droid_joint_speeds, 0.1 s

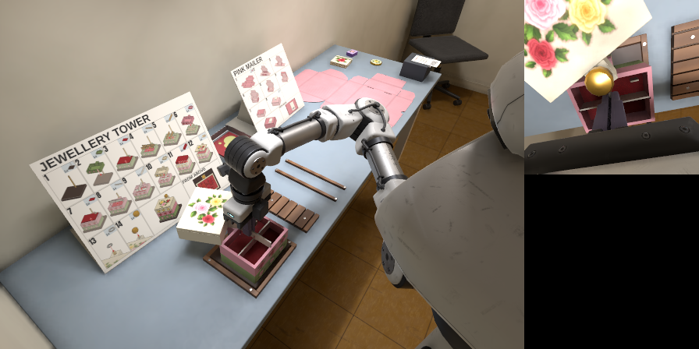R joints 32 97 -73 131 107 -98 78, 524 193 901, -1 0 -100, 39 -92 0, 2. Torso joints 532. Base. Camera 112 413 1525, 62 -38 -69, -51 -86 1

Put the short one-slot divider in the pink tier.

[0.00, -0.02, -0.04, 0.01, -0.04, 0.02, 0.00, 1.00, 0.000, 0.000, 0.000, 0.00]
